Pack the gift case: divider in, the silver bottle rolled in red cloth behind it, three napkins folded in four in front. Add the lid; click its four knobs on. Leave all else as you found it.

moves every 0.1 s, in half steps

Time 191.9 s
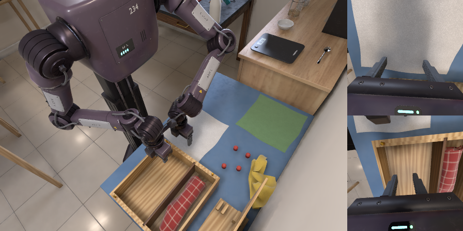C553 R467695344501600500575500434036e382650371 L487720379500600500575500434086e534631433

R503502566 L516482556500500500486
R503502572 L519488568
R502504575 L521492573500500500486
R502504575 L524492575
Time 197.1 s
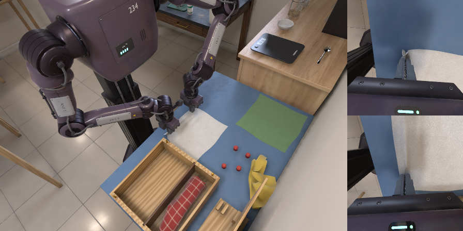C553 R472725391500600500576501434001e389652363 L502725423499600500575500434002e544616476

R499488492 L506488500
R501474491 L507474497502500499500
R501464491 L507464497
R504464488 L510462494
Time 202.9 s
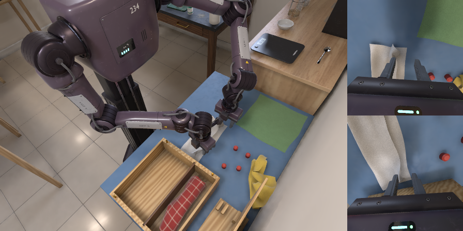C553 R508714358498600501563501422031e419654367 L540714391499600502578502437045e550612457

R504482516497532499500 L529482512499484498500
R503488518499532498504 L531490513499482498507
R504492520499532498500 L533492513500482500500
R502492521500532500500 L531490513500482500507
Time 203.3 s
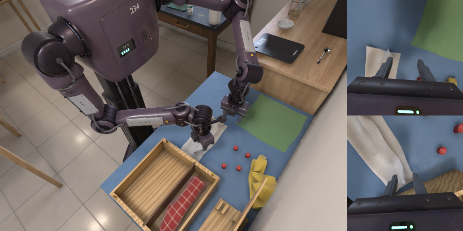C553 R510710363500600499539499408035e419654366 L549710394500600501586500449060e551609461

R502490521502532499500 L531488513500482500500
R502490521502532499504 L531490513500482500508
R502492521500534500500 L531490513500482500500
R504492520500534500500 L531490513502482499507
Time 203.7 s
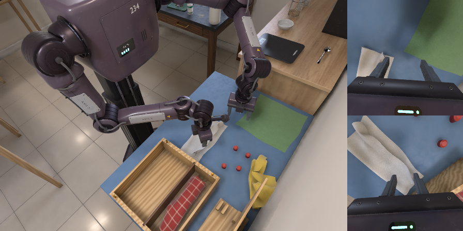C553 R511708367500600499514499401039e421653366 L556708397500600501592501462075e551608463

R504490520500532500500 L533490513501482497500
R502490521500532500504 L530490511499482498507
R502492521499532498500 L529490512500482500500
R503492518499532498500 L529490512500482500505
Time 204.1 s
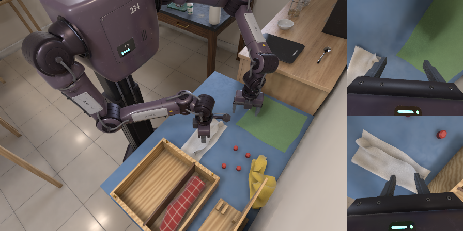C553 R512707372500600499488499401043e423653367 L564706400500600501597500475089e551607465

R502496516500532500500 L527492508499482498500
R500500515500532500500 L526496505500484500505
R500504515500532500500 L520498503500484500500
R501504513500528500500 L517498500500486500500
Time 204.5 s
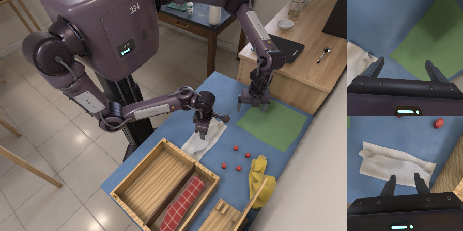C553 R513707376500600499464499407043e426653367 L570706401500600501599500489099e551606465

L507498501500492500500
R498498501502504499500
R496498501502504499500 L498498501499500498504
R498500505499514498500 L506498500499494498500
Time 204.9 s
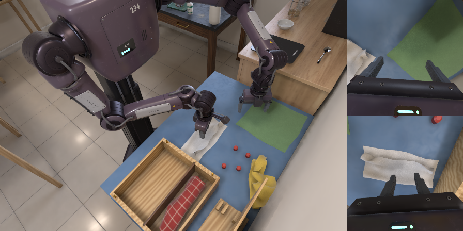C553 R513707376500600500457500410043e426652368 L571706401500600501600500492103e551606465

R499502509499524498500e501500504 L515498500500488500500e504496488
R501502508500516500500e500500504 L512498502500490500500
Re499500503
R496500500500502500500 L496498500502500499504
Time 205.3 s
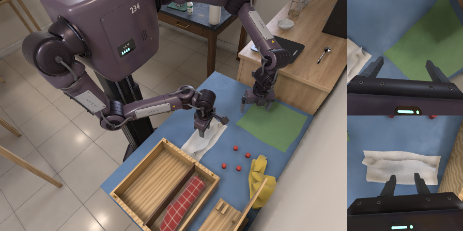C553 R514708378500600499447499415043e426653368 L574706401500600501600500499103e552605465

R495500504500512500500 L504498499500496500500
R497502510500522500500 L513498501500490500500
R500502511499520498500 L514498503500488500500
R500502506499514498500 L509498501500492500500
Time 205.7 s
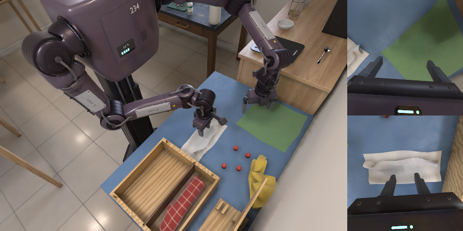C553 R514708379500600499437499423043e426652369 L576706402500600501600500505107e552606464

R499500503500508500500
L497496499
hold
hold
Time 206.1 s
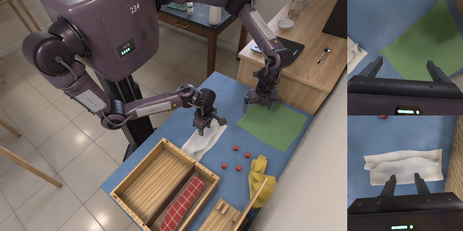C553 R514709380500600499434499425043e427652369 L577706401500600501600500506107e552606463

hold
hold
Re496500501
R496498501502500499511
R494502502
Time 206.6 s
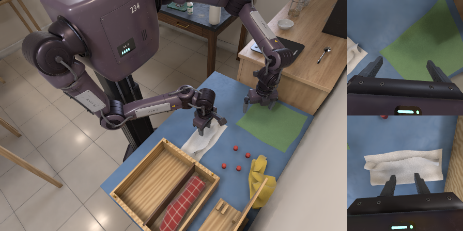C553 R514709380500600499434499425043e426652369 L577706402500600501600500506107e552606463

R496508506500500500536
R494514513
R492522518
R493518516502500499500e492502507
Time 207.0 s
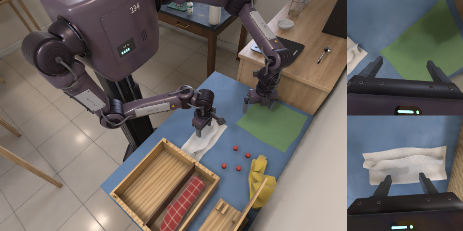C553 R513712383499600499434499425073e425652371 L577706402500600501600500506107e552606463

R495508509
hold
R496504501499500498522
R496516510
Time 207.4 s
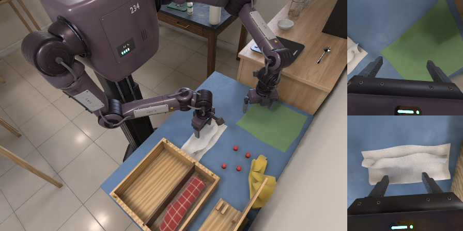C553 R513714384500600500434500425079e424653371 L577706401500600501600500506107e552606463

R493520516502500499500
R495510509e497502499
Re499502487
R497498497
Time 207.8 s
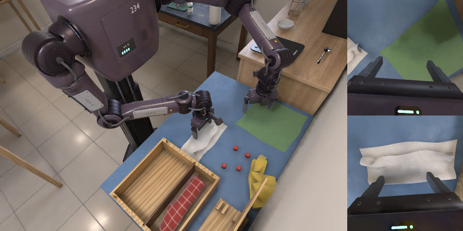C553 R512717386500600500434500425101e423653371 L577706402500600501600500506107e552606463

hold
Re511498491
hold
Re516496491
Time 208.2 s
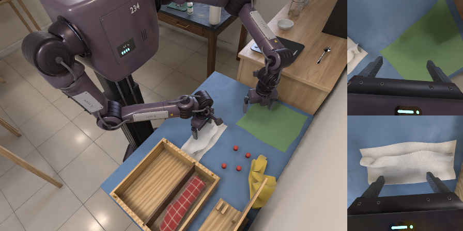C553 R513717386500600500434500425101e423653369 L577706402500600501600500506107e552606463

hold
Re520496492
Re528494489
Re528492489
